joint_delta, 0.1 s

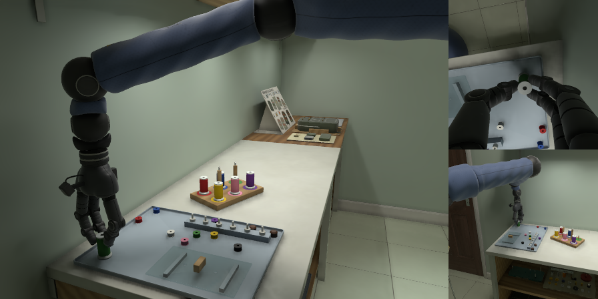R joints 97 27 -117 73 -69 12 149, 929 -243 59, 0 0 -100, 97 -23 0, 15, tips 0 -19 176, 15 18 178, -15 17 178. Torso joints 707. Base. Camera 408 299 450, 36 -90 -26, -93 -37 -1

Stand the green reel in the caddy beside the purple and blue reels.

R500500500500500500500486t500511496i500491497m500491497
